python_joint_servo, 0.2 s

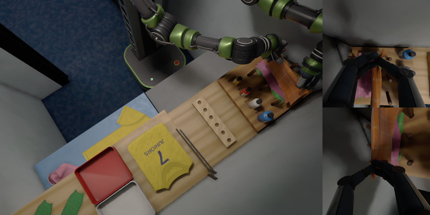R joints -26 32 85 58 -63 112, 652 205 528, 32 55 -77, 4 -82 -57, 0, tips 0 -11 142, 12 -1 146, -12 2 143. L joints 5 50 64 41 -93 81, 825 214 531, 47 2 -88, -6 -100 -5, 0, tips 0 7 141, 12 -4 145, -12 -4 144. Torso joints 814. Base. Camera 700 -405 1376, -16 10 -98, 57 82 0
right.servo_j([-0.453, 0.565, 1.478, 1.011, -1.107, 1.962])
right.gripper.move(0.000)
right.move_thumb(0.000, -0.011, 0.142)
right.move_index(0.012, -0.001, 0.146)
right.move_middle(-0.012, 0.002, 0.143)
left.servo_j([0.090, 0.881, 1.117, 0.713, -1.615, 1.407])
left.gripper.move(0.000)
left.move_thumb(0.000, 0.007, 0.141)
left.move_index(0.012, -0.004, 0.145)
left.move_middle(-0.012, -0.004, 0.144)
torso.move(0.814)
base.move(0.000, 0.000, 0.000)

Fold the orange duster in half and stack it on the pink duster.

right.servo_j([-0.453, 0.562, 1.486, 1.009, -1.110, 1.967])
right.move_thumb(0.000, 0.004, 0.136)
right.move_index(0.012, -0.016, 0.137)
right.move_middle(-0.012, -0.006, 0.139)
left.servo_j([0.090, 0.880, 1.119, 0.713, -1.616, 1.407])
left.move_thumb(0.000, -0.004, 0.136)
left.move_index(0.012, 0.007, 0.139)
left.move_middle(-0.012, 0.006, 0.139)
